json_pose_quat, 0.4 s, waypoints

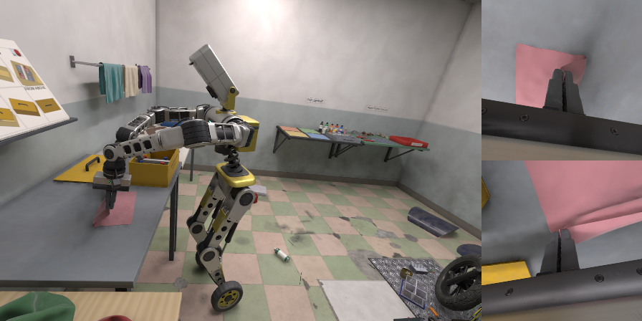R 555 9 901, 27 6 -96, 13 99 10, 2. L 560 231 903, 16 -1 -99, 98 -13 16, 2. Base. Camera 492 1041 1400, -45 -82 -35, -89 44 13
{"right": {"position": [0.555, 0.009, 0.901], "rotation": [0.132, 0.072, 0.988, 0.039], "gripper": 0.002}, "left": {"position": [0.560, 0.231, 0.903], "rotation": [0.054, 0.750, 0.657, 0.057], "gripper": 0.002}, "base": [0.000, 0.000, 0.000]}

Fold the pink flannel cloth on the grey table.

{"right": {"position": [0.542, 0.009, 0.895], "rotation": [0.118, 0.074, 0.990, 0.028], "gripper": 0.005}, "left": {"position": [0.551, 0.234, 0.898], "rotation": [0.066, 0.749, 0.657, 0.061], "gripper": 0.006}}
